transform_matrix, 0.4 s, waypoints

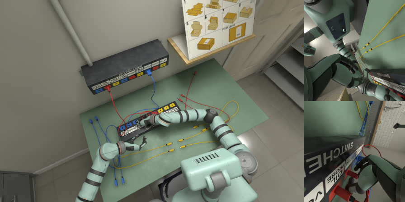R 631 106 867, 79 9 -60, -14 99 -2, 14, tips 14 21 90, 14 58 91, 5 36 59. L 480 162 969, 56 -66 -50, 77 64 0, 23, tips 12 -21 105, 18 -57 105, 3 -57 105. Base. Camera 250 173 1806, 43 -18 -88, -44 -90 -3
right matrix: -0.591 -0.135 0.795 0.631 -0.100 0.991 0.094 0.106 -0.800 -0.024 -0.599 0.867; gripper: 0.014; thumb: 0.014 0.021 0.090; index: 0.014 0.058 0.091; middle: 0.005 0.036 0.059
left matrix: -0.318 0.768 0.555 0.480 0.385 0.640 -0.665 0.162 -0.866 0.002 -0.499 0.969; gripper: 0.023; thumb: 0.012 -0.021 0.105; index: 0.018 -0.057 0.105; middle: 0.003 -0.057 0.105
base: 0.000 0.000 0.000

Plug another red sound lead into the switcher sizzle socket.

right matrix: -0.592 -0.135 0.795 0.622 -0.098 0.991 0.094 0.102 -0.800 -0.022 -0.600 0.865; gripper: 0.018; thumb: 0.015 0.016 0.091; middle: 0.005 0.036 0.064
left matrix: -0.318 0.768 0.555 0.481 0.386 0.640 -0.664 0.161 -0.866 0.003 -0.500 0.969; thumb: 0.013 -0.021 0.105; middle: 0.003 -0.058 0.105
